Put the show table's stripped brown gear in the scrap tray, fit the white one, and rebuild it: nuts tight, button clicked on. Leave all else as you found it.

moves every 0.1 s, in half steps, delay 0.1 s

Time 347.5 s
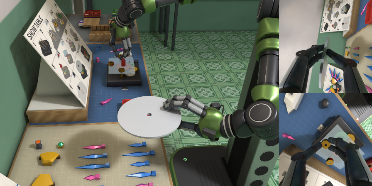C534 R480641527501600499574498433014t500483645i512515646m488514646e573563542 L521617400409483536484598507000t500509644i512493646m488494646e598563448

R506500501502646500500
R506498501502646498500
R506498501500644498500
R504498501501636496500
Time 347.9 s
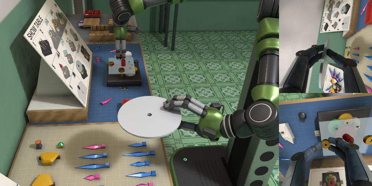C534 R481641528499600499510499401014t500483645i512515646m488514646e559560538 L521617400409483537484598507000t500509644i512493646m488494646e598563448

R506498501501620496500
R506498501501590496500
R504498501500558498500t500517493i500487494m500489495
R504496501500522498500t500506498i500495498m500496498
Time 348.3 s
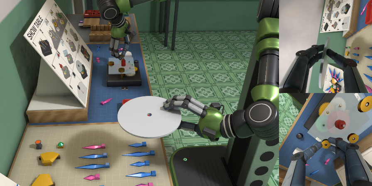C534 R481641528499600500439499421014t500483645i512515646m488514646e548556536 L521617400409483536484598507000t500509644i512493646m488494646e598563448

R504496501500490500500t500499500i500501500m500501500
R504494501500454500500t500497500i500501500m500501500
R502494500500420500500t500496500i500502500m500502500
R502494500500390500500t500496500i500503500m500503500
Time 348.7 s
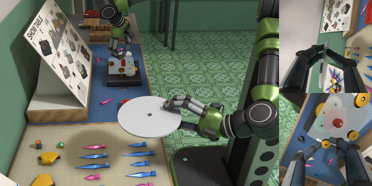C534 R481641528500600500434500425018t500481646i512517646m488516646e548556536 L521617400409483536484598507000t500509644i512493646m488494646e598563448

R502496500500370500500i500504500m500505500
R500498502500360500500
R500498502502356500500t500499500
R500498502502356502500
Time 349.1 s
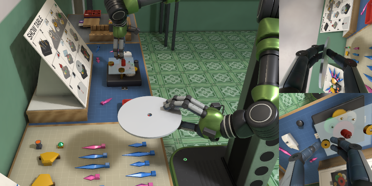C534 R481641527501600499495499400026t500478646i512521647m488521646e558560537 L522617400409483536484598507000t500509644i512493646m488494646e598563448

R500498502502354502500
R500500500500354502500
R500500500499356504500
R498500502499366504500
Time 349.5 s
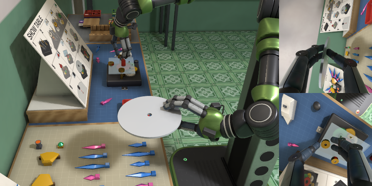C534 R481641527502600500571498429027t500477646i512522647m488522646e571563542 L521617400409483537484598507000t500509644i512493646m488494646e598563448

R498500502499382506500t500504500i500496500m500497500
R496498501499412506500t500505500i500495500m500496500
R498498502499442506500t500505500i500495500m500496500
R498498502499478504500t500500499i500495500m500496500
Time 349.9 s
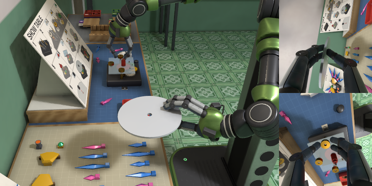C534 R481641527501600501600499492023t500480646i512519647m488520646e579564545 L521617400409483537484598507000t500509644i512493646m488494646e598563448

R502498500500508502500t500499500i500495500m500496500
R504498501498546500500t500504499i500497499m500498500
R504500501498580500500t500514495i500491496m500492497
R502500500500610500500t500521491i500486494m500487494
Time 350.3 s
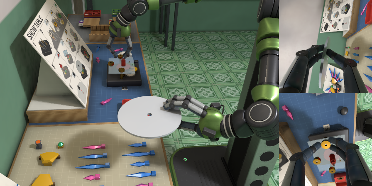C534 R481641527500600500600500498019t500480645i512516647m488517647e580564545 L521617400409483537484598507000t500509644i512493646m488494646e598563448

R502500500502630500500t500523490i500485494m500486494
R502498500502640500500t500523489i500485493m500486494
R502496500502646502500t500522490
R502496500502646500500i500486494
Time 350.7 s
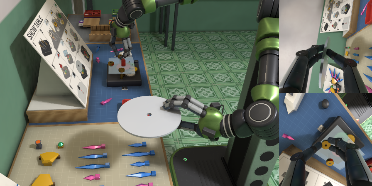C534 R481642528501600499574498433014t500483644i512514646m488515645e573563543 L521617401409483537484598507000t500509644i512493646m488494646e598563448

R502496500504646501500
R502496498502646498500
R502496500502644498500
R502496500500636498500
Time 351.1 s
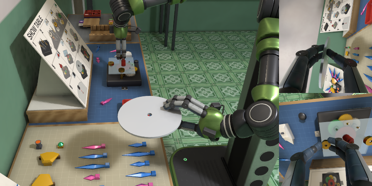C534 R481642528499600499500499400014t500483644i512514645m488515645e560560538 L522617400409483536484598507000t500509644i512493646m488494646e598563448

R502496500501620496500
R502496500501590496500
R502496502500560498500t500516493i500489496m500489496
R502494502500524498500t500506498i500496499m500496499
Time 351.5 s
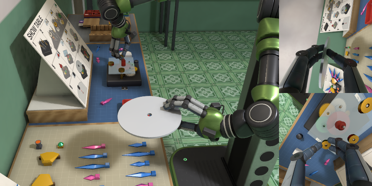C534 R481642527499600500435499424014t500483644i512514646m488515645e549557536 L521617400409483536484598507000t500509644i512493646m488494646e598563448

R502494502500492500500t500499500i500501500m500501500
R502494502500454500500t500498500i500501500m500502500
R502494502500420500500t500497500i500502500m500503500
R500494502500390500500i500501499
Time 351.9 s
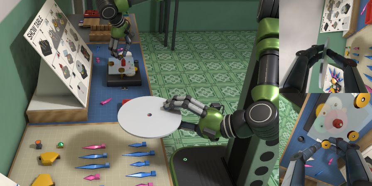C534 R481641528500600500434500425018t500481645i512516647m488517646e548556536 L521617400409483536484598507000t500509644i512493646m488494646e598563448

R502496502500372500500t500498500i500501499
R502498502502362500500t500500499
R502498500502358500500
R502498500502356502500t500499500i500502500m500501500
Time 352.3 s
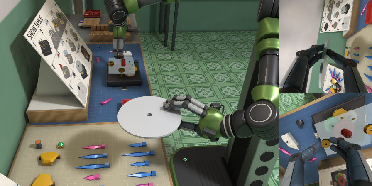C534 R481641528500600499495499400022t500479645i512518646m488519646e558560537 L521617400409483536484598507000t500509644i512493646m488494646e598563448

R500498500500354502500i500503500m500502500
R502500500500354502500t500498501
R500502500500358502500i500502501
R500502500499368504500m500501501
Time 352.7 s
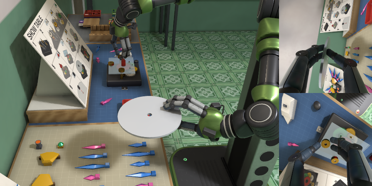C534 R481641527502600500571498430025t500478645i512520646m488521646e572563542 L521617400409483537484598507000t500509644i512493646m488494646e598563448

R498502500499382504500t500503501i500498501m500497501
R498500502499412506500i500495500m500496500
R500500502499440504500t500504500i500495500m500495500
R500498502497468503500t500505500i500495500m500494500
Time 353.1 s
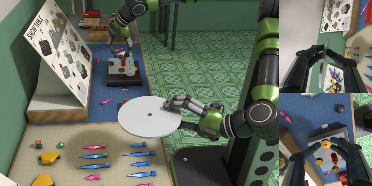C534 R481641527501600501600499492022t500480646i512519647m488519647e579564545 L521617400409483537484598507000t500509644i512493646m488494646e598563448

Rt500505500i500495500
Rt500501500i500499500m500499500
R502500500t500508496i500492497m500492497
R502500500500500500500t500517492i500486494m500486494
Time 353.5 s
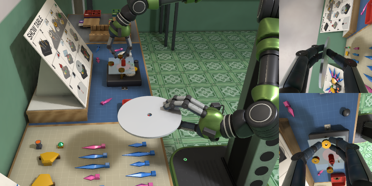C534 R480641527500600500600500506018t500482646i512517647m488517648e580564545 L521617400409483537484598507000t500509644i512493646m488494646e598563448

Rt500523489i500481492m500481492
R502498500500506500500i500482492m500482492
R502498500500514500500m500482492
R504498501500536500500
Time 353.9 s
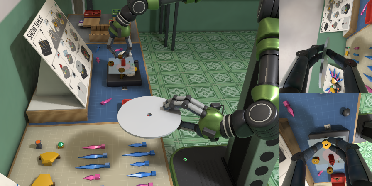C534 R480641527500600500600500505014t500484645i512515646m488515646e580564545 L521617400409483537484598507000t500509644i512493646m488494646e598563448

R504498501500566500500
R506498501500596500500
R506498501500622500500
R506498501502636500500
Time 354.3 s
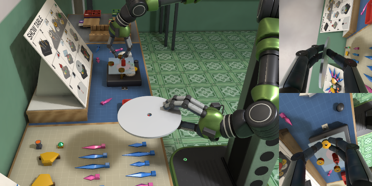C534 R480642527501600499597499474014t500484645i512515646m488515646e578564545 L521617400409483536484598507000t500509644i512493646m488494646e598563448

R504498501502644500500
R504498501504646501500
R504498501502646500500
R504498501502646498500
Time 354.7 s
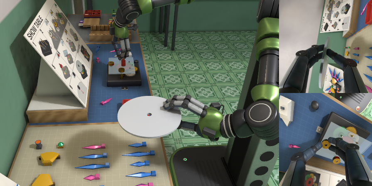C534 R481642528500600499549499413014t500484645i512515646m488515646e568562541 L521617400409483537484598507000t500509644i512493646m488494646e598563448

R504498499502646498500
R504498499503640497500
R504496501501628496500
R504496501500606498500
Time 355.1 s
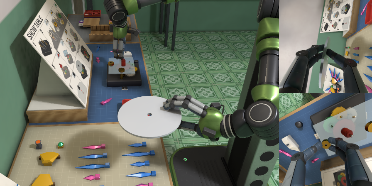C534 R481642528499600500469499405014t500484645i512515646m488515646e554559537 L521617400409483537484598507000t500509644i512493646m488494646e598563448

R504496501500576498500
Rt500511496i500491497m500491497
R504496501498508498500t500499500i500499500m500499500
R502494500498472500500t500498500i500501500m500501500
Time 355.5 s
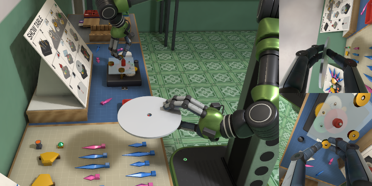C534 R481642528500600501428500431014t500483645i512515646m488515646e547556536 L521617400409483536484598507000t500509644i512493646m488494646e598563448

R502494500500436500500t500498500i500502500m500502500
R502494502500404500500t500497499i500503499m500503499
R502496502500380500500i500503499m500503499
R502498502500366500500t500498500
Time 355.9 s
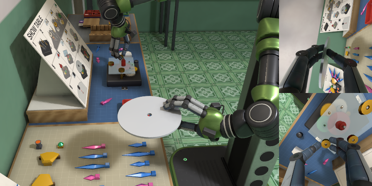C534 R481641528500600500450500413020t500480645i512518646m488517646e551557536 L521617400409483536484598507000t500509644i512493646m488494646e598563448

R502498502502358500500i500503500m500503500
R500498502502356502500t500499501i500502501m500502501
R500498502502356502500m500502501
R500500500500356502500
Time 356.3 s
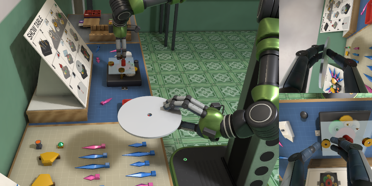C534 R481641528501600499526499404026t500478645i512521646m488521646e563561539 L521617400409483537484598507000t500509644i512493646m488494646e598563448

R502500498500354502500t500499500
R500502500499360504500
R500502500499372504500
R498500500499396506500t500505500i500495500m500495500
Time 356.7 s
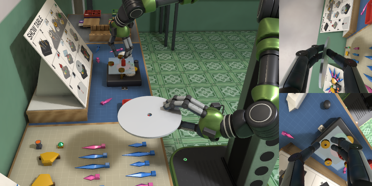C534 R481641527502600500589498455027t500477645i512521647m488522647e575563544 L521617400409483537484598507000t500509644i512493646m488494646e598563448

R498498500499428506500t500505500
Ri500495500m500495500
R500498502498494502500t500505500i500495500m500495500
R504500501498528500500t500499500i500499500m500498500
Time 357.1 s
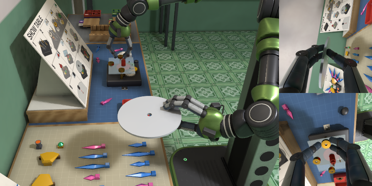C534 R480641527500600501600500501020t500481645i512518647m488517647e580564545 L521617400409483537484598507000t500509644i512493646m488494646e598563448

R504500501498562500500t500508497i500493497m500493497
R504500501500594500500t500516493i500487495m500487495
R502498502502620500500t500518492m500488495
R502498502502636500500t500518492i500488496
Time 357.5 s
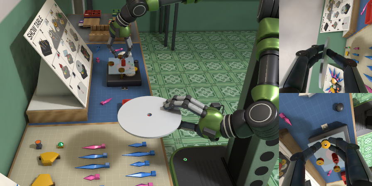C534 R481642527501600499597499474016t500482645i512515646m488514646e578564545 L521617400409483536484598507000t500509644i512493646m488494646e598563448

R503498503502644500500t500520491i500487495m500487495
R504496501502646500500t500522490i500485494m500485494
R504496501502646500500
R504496501502646498500
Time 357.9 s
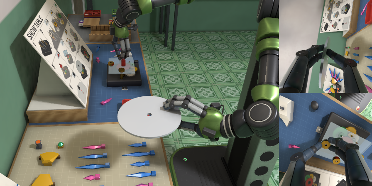C534 R481642528500600498549499413014t500483644i512515646m488514646e568562541 L521617400409483537484598507000t500509644i512493646m488494646e598563448

R504496501502646498500t500521490
R504496501503640497500
R504496501503628497500
R504496501501604496500
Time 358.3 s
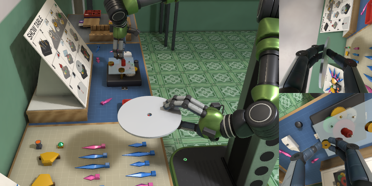C534 R481642528499600499469499405014t500483644i512515646m488514646e554559537 L521617400409483536484598507000t500509644i512493646m488494646e598563448

R504496501500576498500
Rt500511496i500492497m500492497
R504494501500508498500t500499500i500499500m500499500
R504494501498472498500t500498500i500501500m500501500
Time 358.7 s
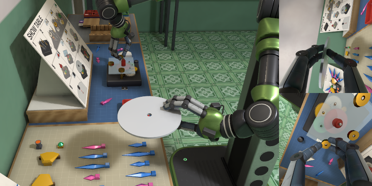C534 R481642528499600500428500431014t500483644i512515646m488514646e547556536 L521617400409483536484598507000t500509644i512493646m488494646e598563448

R502494500500436500500t500497500i500502500m500502500
R502494502500404500500t500497500i500503500m500503500
R502496502500380500500
R502498502500366500500
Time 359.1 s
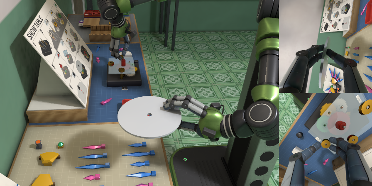C534 R481641528500600500450500413021t500479645i512518647m488517646e551557536 L521617400409483536484598507000t500509644i512493646m488494646e598563448

R502498502500358500500i500503500m500503500
R500498502502356502500m500503500
R500498502502354502500t500499501
R500498500502354502500
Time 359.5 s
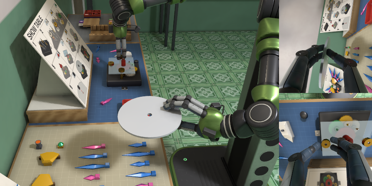C534 R481641528501600499526499403025t500478645i512521647m488520647e563561539 L521617400409483537484598507000t500509644i512493646m488494646e598563448

R500500500500356502500m500501500
R500502500499362504500
R500502500499372504500
R500500500499396506500t500505500i500495500m500495500
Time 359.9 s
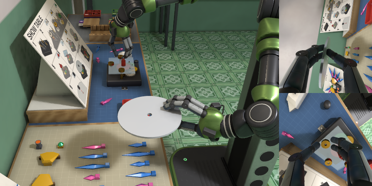C534 R481641527502600500589498454027t500477646i512522647m488522647e575563544 L522617400409483537484598507000t500509644i512493646m488494646e598563448

R498498500497426505500
R498500502497456503500t500505500i500495500m500495500
Rt500500499i500494500m500495500 Li500526484
R502498500t500499500i500494500m500499500
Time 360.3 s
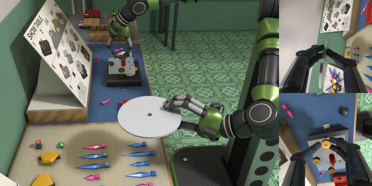C534 R480641527500600500600500502019t500481646i512518647m488518647e580564545 L521617400409483537484598507000t500509644i512493646m488494646e598563448

R502498500t500509497i500493498m500493498
Rt500518493i500488494m500487495
Rt500524489i500482491m500482492
Rt500517493i500486494m500487495
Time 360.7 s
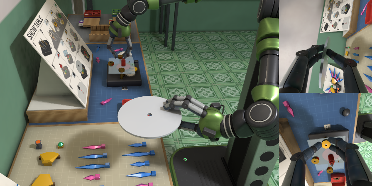C534 R480641527500600500600500506015t500483645i512515647m488516647e580564545 L521617400409483537484598507000t500509644i512493646m488494646e598563448

R502498500500510500500t500514494i500487495m500488495
R504498501500522500500
R504498501500552500500
R504498501500580500500
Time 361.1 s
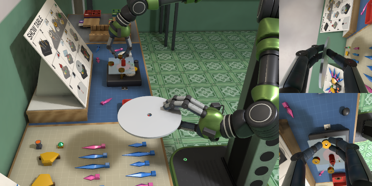C534 R480642527500600500600500501014t500484645i512515646m488515646e580564545 L521617400409483536484598507000t500509644i512493646m488494646e598563448

R504498501500610500500t500516494
R504498501502630500500t500519492i500486494m500487495
R504498501502642500500t500521490i500484493m500486494
R504498501504646501500t500522490i500484493m500485494
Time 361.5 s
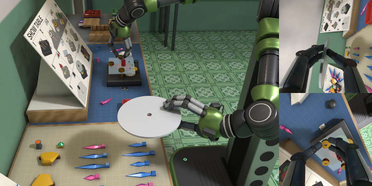C534 R481642527501600499591499458014t500483645i512515646m488514646e575563544 L521617400409483537484598507000t500509644i512493646m488494646e598563448

R504498501504646501500
R504498501502646500500
R504498501502646498500
R504498501500644498500
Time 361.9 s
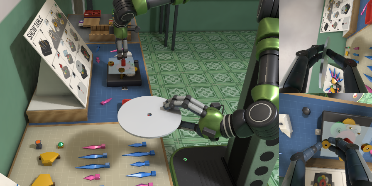C534 R481642528500600499530499405014t500483644i512515646m488514646e563561539 L521617400409483537484598507000t500509644i512493646m488494646e598563448

R504496501501634496500
R504496501501620496500
R504496501500590498500
R504496501500558498500t500517493i500487495m500489496
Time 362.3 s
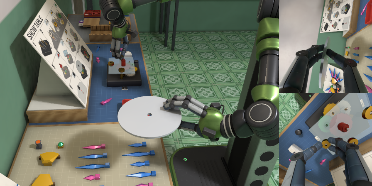C534 R481642528499600500446499416014t500483644i512515646m488514646e550557536 L521617400409483536484598507000t500509644i512493646m488494646e598563448

R504496501500522498500t500506498i500495499m500496499
R504494501500492498500t500499500i500501500m500501500
R502494500500454500500t500498500i500502500m500502500
R502494500500420500500t500497500i500502499m500502499
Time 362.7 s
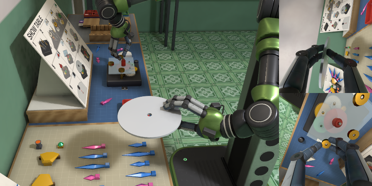C534 R481641528500600500429500430016t500483645i512516647m488516647e547556536 L521617400409483536484598507000t500509644i512493646m488494646e598563448

R502496500500390500500t500497499i500502499m500502499
R502496500500372500500t500497500
R502498502500362500500
R500498502500358500500i500503501m500503501
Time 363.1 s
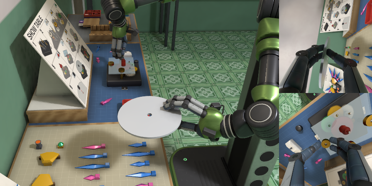C534 R481641528500600499476499403022t500479644i512519646m488518646e555559537 L521617400409483536484598507000t500509644i512493646m488494646e598563448

R500498502502356502500
R500498502502356502500t500499501
R502500500500354502500i500501500
R502502500500356502500m500501500
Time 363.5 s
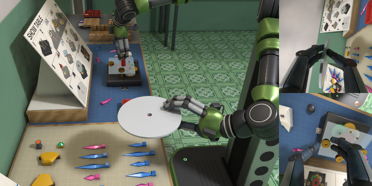C534 R481641528501600499546499411025t500478645i512521647m488521646e568562541 L521617400409483537484598507000t500509644i512493646m488494646e598563448

R500502500499366504500
R498502500499382506500t500504500i500495500m500496500
R498500500497412505500t500505500m500495500
R498500502497444503500t500505500i500495500m500495500
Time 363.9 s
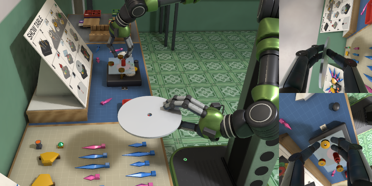C534 R481641527502600501598498480026t500478646i512521647m488521647e578564545 L522617400409483537484598507000t500509644i512493646m488494646e598563448

R500498502499478504500t500501500i500494500m500495500
R502498500500508502500i500499500m500495500
R504498501500546500500t500509497i500493497m500494498
R504500501500580500500t500518493i500487495m500488495
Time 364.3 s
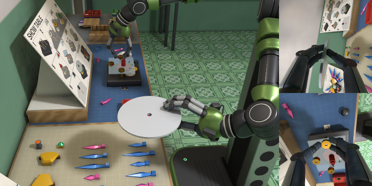C534 R480642527500600500600500501019t500481646i512517647m488516647e580564545 L521617400409483537484598507000t500509644i512493646m488494646e598563448

R502500500500610500500t500525488i500483492m500484492
R502498500500630500500i500484493
R502498500502642502500m500484494
R502496500502646502500m500484494
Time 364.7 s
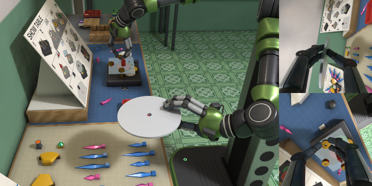C534 R481642528501600499586498449014t500483645i512514646m488514646e575563544 L521617400409483537484598507000t500509644i512493646m488494646e598563448

R502496500504646501500
R502496500502646500500
R502496500502646498500
R502496500502644498500
